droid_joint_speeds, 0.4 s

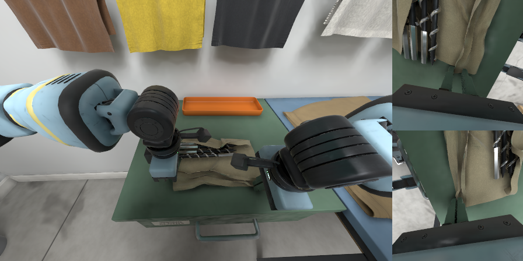R joints 130 45 -86 143 85 -94 6, 378 -160 818, 21 0 -98, 98 3 21, 2. L joints 132 26 -90 120 96 -89 4, 413 63 813, 1 -1 -100, -100 -2 -1, 19. Torso joints 251. Base. Head 0 45. Camera 241 0 1153, 71 0 -71, 0 -100 0

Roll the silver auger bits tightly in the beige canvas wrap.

[0.00, 0.00, 0.00, 0.00, 0.00, 0.00, 0.00, 1.00, 0.00, 0.00, 0.00, 0.01, 0.00, 0.00, 0.00, 0.91, 0.000, 0.000, 0.000, 0.000, 0.00, 0.00]
